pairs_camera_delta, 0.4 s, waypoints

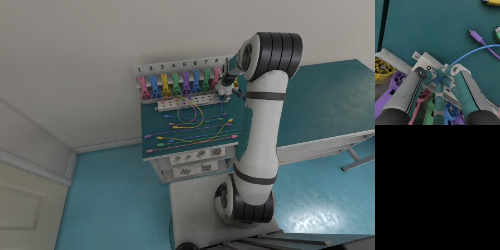R 210 -175 967, 2 35 94, -100 -7 4, 16, tips 0 -10 146, 14 -6 144, 8 16 146, -7 18 145, -12 -8 144. Base. Head -10 56. Camera 756, 0 -56 -83

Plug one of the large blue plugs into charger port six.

position x=+12 y=+0 z=+8 rotation rx=-0.1 ry=+1.4 rz=+2.1 grip=-14 thumb thumb_x=-1 thumb_y=+9 thumb_z=-5 index index_x=-6 index_y=+4 index_z=-4 middle middle_x=-4 middle_y=-12 middle_z=-6 ring ring_x=+2 ring_y=-12 ring_z=-5 little little_x=+5 little_y=+8 little_z=-3 | base forward=+0 left=-1 turn_left=+0.0
